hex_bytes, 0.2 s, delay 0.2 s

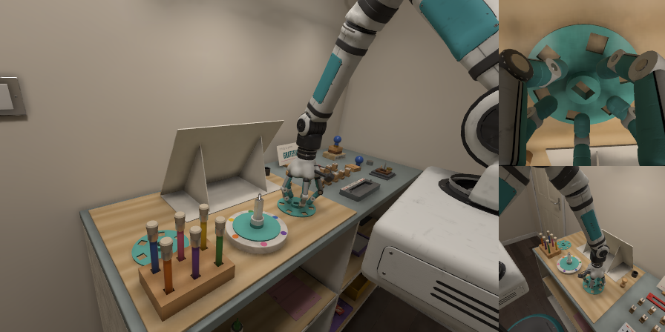R 197 378 725, 0 100 0, -95 0 31, 54, tips 0 -35 147, 34 -11 146, 20 28 147, -20 28 147, -33 -10 147. Base. Camera 420, 3 35 94, 100 -8 0

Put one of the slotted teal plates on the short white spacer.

7FC80A828800800800A93800800800800800800800800800800800800800800800800800800
